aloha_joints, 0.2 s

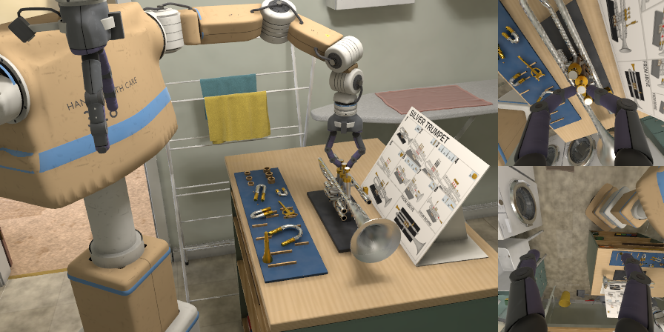R joints 163 27 -124 106 -84 61 27, 297 -259 569, 0 0 -100, -57 82 0, 126, tips 0 -74 146, 0 74 147. L joints 92 47 -118 65 -66 12 -61, 431 470 185, 0 0 -100, 99 16 0, 14, tips 0 16 145, 0 -14 145. Torso joints 717. Base. Camera 728 -716 784, -40 80 -44, 91 42 -6
[1.603, 0.823, -2.057, 1.140, -1.149, 0.207, -1.057, 0.11, 0.000, 0.016, 0.145, 0.000, -0.014, 0.145, 2.839, 0.467, -2.165, 1.843, -1.464, 1.058, 0.477, 1.00, 0.000, -0.074, 0.146, 0.000, 0.074, 0.147, 0.717, 0.000, 0.000, 0.000]

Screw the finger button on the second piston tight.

[1.549, 0.837, -1.938, 1.115, -1.214, 0.152, -0.623, 0.09, 0.000, 0.015, 0.144, 0.000, -0.013, 0.144, 2.839, 0.466, -2.165, 1.843, -1.464, 1.058, 0.478, 1.00, 0.000, -0.074, 0.146, 0.000, 0.074, 0.147, 0.717, 0.000, 0.000, 0.000]
